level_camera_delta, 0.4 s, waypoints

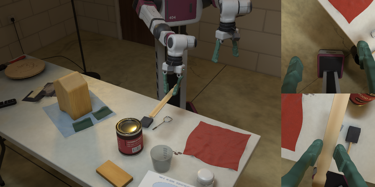R 88 712 1084, -14 96 -23, -86 0 50, 22. L 332 607 1170, 2 100 -9, -89 -3 -45, 100. Camera 908, -3 55 83, 100 6 0

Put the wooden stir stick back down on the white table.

R507499499501504500494 L500500500
